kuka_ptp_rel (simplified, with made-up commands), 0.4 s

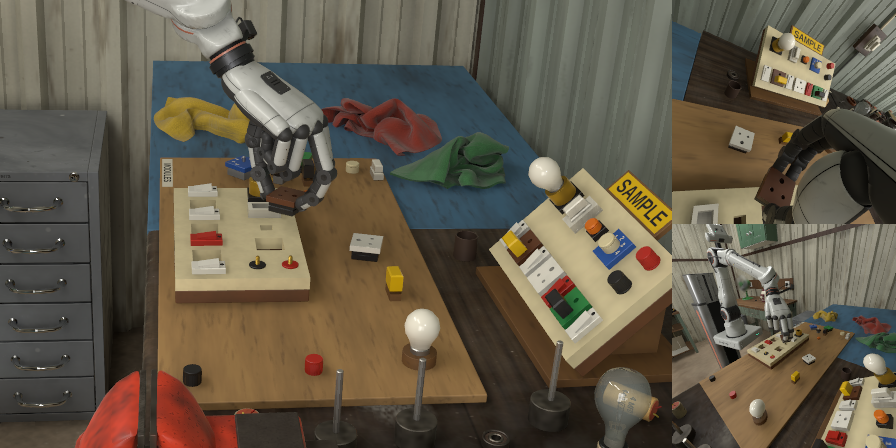R joints 9 1 112 -48 48 48, 602 -154 125, 0 -2 -100, 68 -73 1, 41, tips 21 36 176, 33 98 178, 8 98 177, -15 60 79, -31 60 72. Torso joints 329. Base. Camera 56 -1556 755, 37 83 -41, 92 -38 6

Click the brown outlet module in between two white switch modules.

PTP_REL {A1 -5.15, A2 -11.51, A3 13.01, A4 10.57, A5 -8.82, A6 -14.10}
GRIP(26.2)
